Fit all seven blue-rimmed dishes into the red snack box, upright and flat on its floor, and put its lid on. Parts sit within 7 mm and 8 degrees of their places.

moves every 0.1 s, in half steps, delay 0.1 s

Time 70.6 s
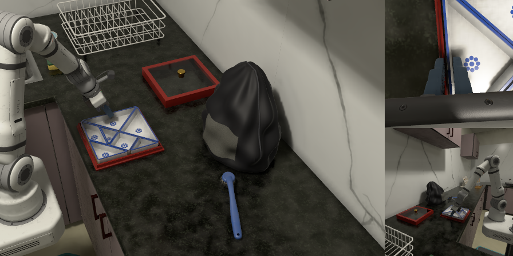C542 R433787585538591518544500410020e387665517

hold
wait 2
R500482500
R504462502
R517436515501504498500
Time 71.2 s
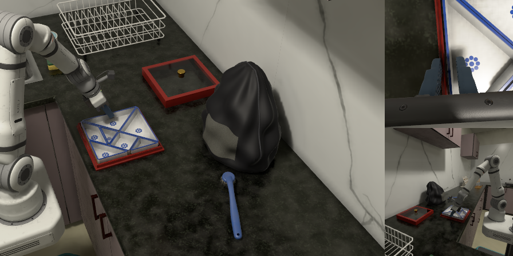C542 R433785585538591518544499410020e386664514

R536422534499508497534
R562432558500508496500
R581454575500508496500
R592478585502510496500
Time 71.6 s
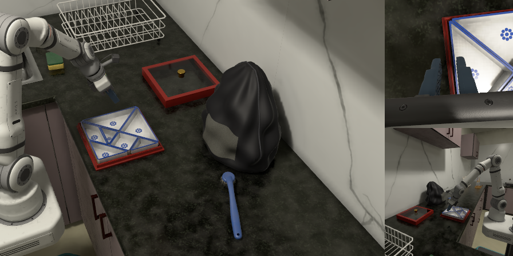C542 R442771593541590516540499408029e389665516

R594490588503510495500
R594496588503510495500
R594500588501508494500
R594502588503508495500
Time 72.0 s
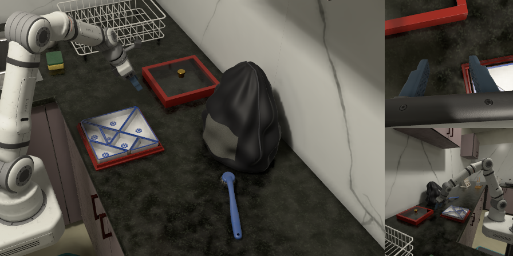C542 R464768614545588514532498405054e399674532

R593500587503510495500
R593500587503510495500
R593500587504508493500
R586502582504508493500
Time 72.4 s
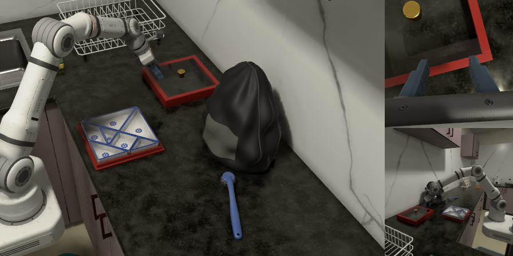C542 R481768629548587512526499404054e411690548

R577502573503508495500
R561510560503506495500
R547518544502504496500
R528522525502502496500
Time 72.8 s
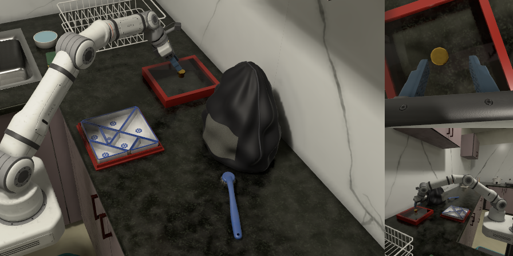C542 R497770644551585510521499402054e419709559

R512522513502502496500
R503514504
hold
hold
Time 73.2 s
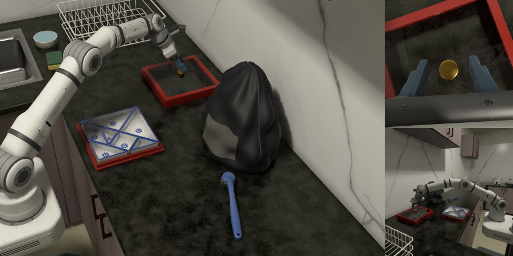C542 R498774646552585510520500402054e420712561

R500498500
hold
R500502500
R497512501
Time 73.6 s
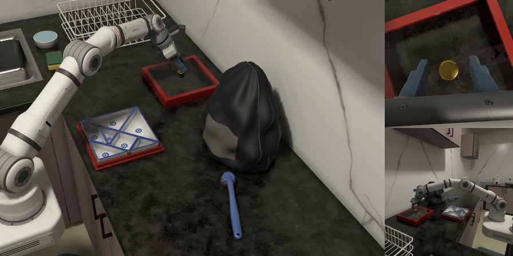C542 R498773646552584511520500402054e420712561

R496524503
R496532503
R499536502
R500528500
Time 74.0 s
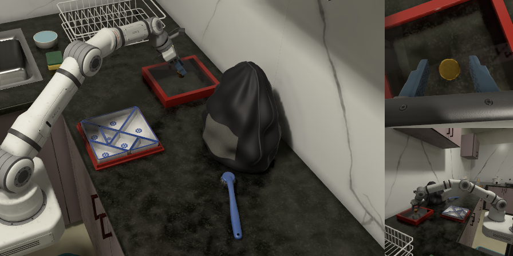C542 R498779646552584510520500402054e420714562

R500518500
hold
hold
R498500499500502500460
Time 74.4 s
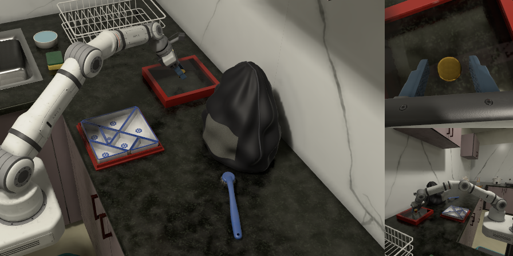C542 R498782646552584511520500402054e421714562

R498500499500502500460
R500500500500500500460
R500498500500500500460
R501500498500500500461
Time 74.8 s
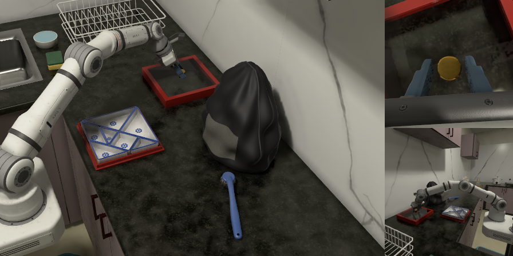C542 R498782646553584510520500402035e421715562

R500500500
hold
hold
R500482500
R499460497
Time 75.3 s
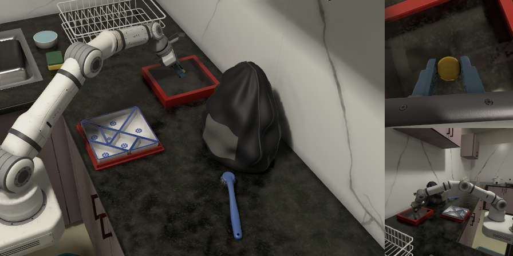C542 R498782646552585510520499402031e420714562

R490426484
R477404466
R461412440
R449438418
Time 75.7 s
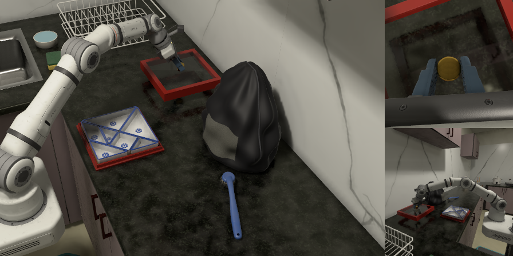C542 R495767642553584510520500402031e416700555

R440462402
R434474395
R432486391
R433494390
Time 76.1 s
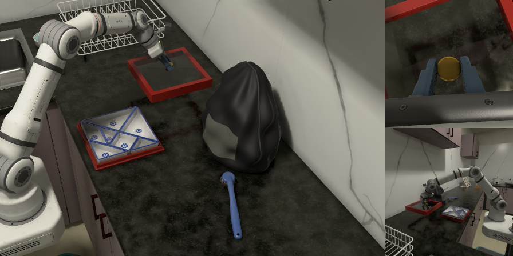C542 R481760619553584511520500402031e406679537

R433498388
R433498390
R433496390
R433496390
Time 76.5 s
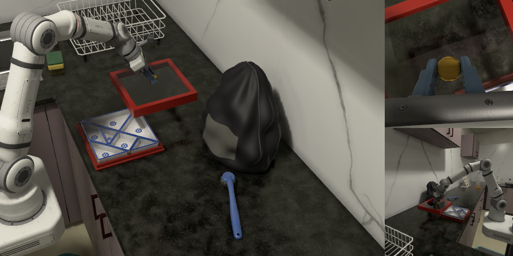C542 R469760599553584511520500402031e395667519

R433498390
R433500390
R433504390
R436512396
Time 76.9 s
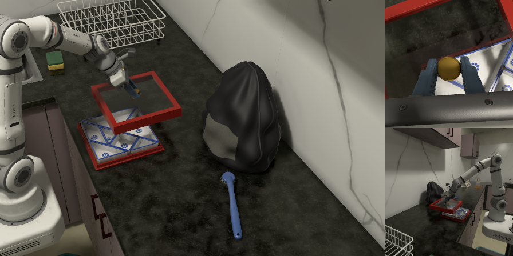C542 R453761573553584511520500402031e383660500

R449532418
R467548445
R484546474
R494532490
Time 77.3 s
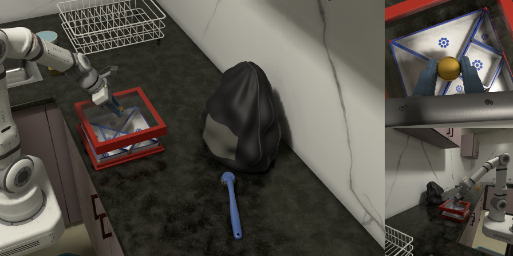C542 R446769560553584510520500402031e379659493

R496516498
hold
R500498500
hold
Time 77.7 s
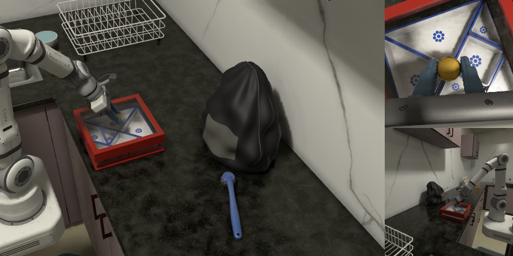C542 R445771560552585510520500402031e380659494

hold
hold
R500502500500502500500
R500506500
R500512500500502500500
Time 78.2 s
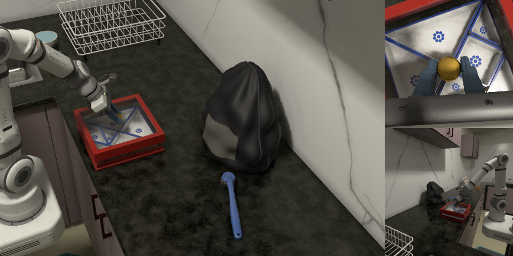C542 R445772560552585510519500402031e380659495

R500516500
R500520500
R499520502
R498518499
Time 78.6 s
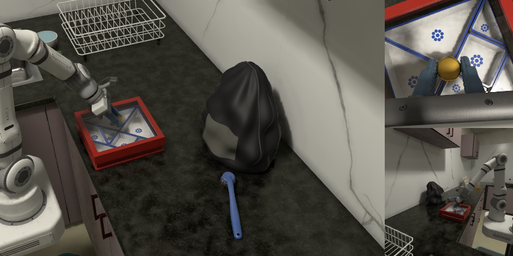C542 R446776560552585510518500402031e382660499

R498518499
R498516499
R500512500
R500506500
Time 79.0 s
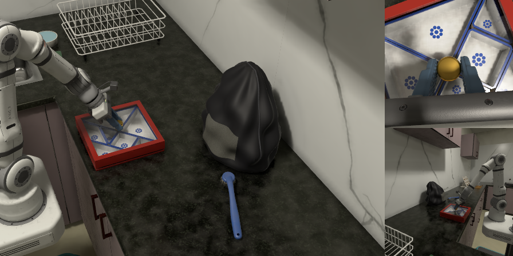C542 R445780560552585510518500402031e384661501

R501504498
hold
hold
R500502500500500500523
hold
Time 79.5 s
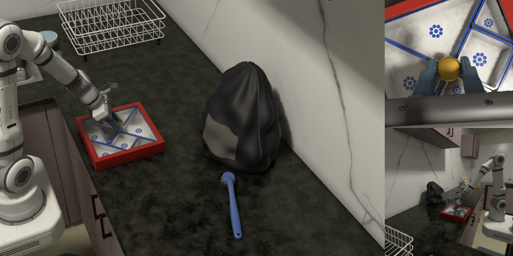C542 R446781560552585510518500402031e384661502

hold
R500500500
hold
hold
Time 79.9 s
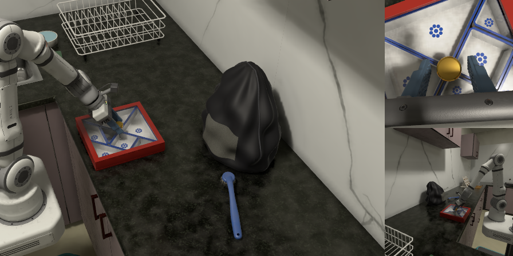C542 R445781560552585510518500402054e384661502

R500498500
R500486500
R498468499
R496440496
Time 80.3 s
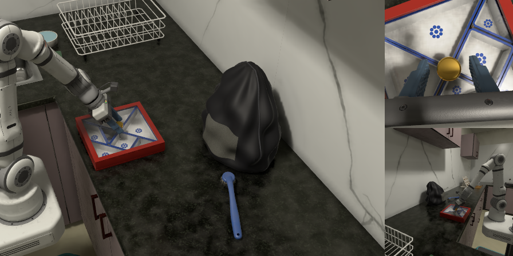C542 R445778560552585510518500402054e383660500

R493418492
R484408483
R473412473
R470426467
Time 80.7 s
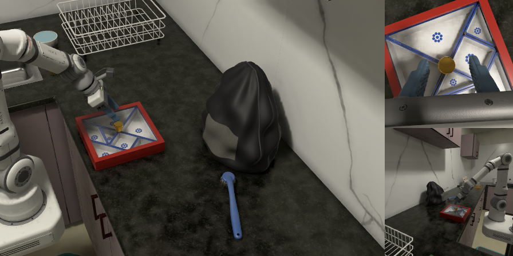C542 R442760556552585510518500402054e374659484

R472442468
R479462476
R486478484
R493490492
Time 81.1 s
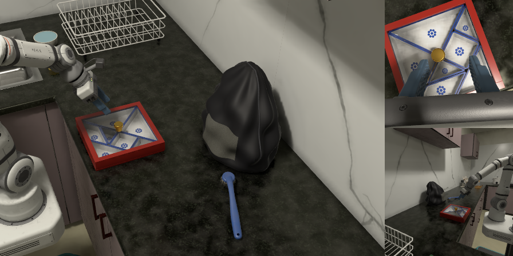C542 R437751551553585510519500402054e367660472

hold
hold
hold
hold
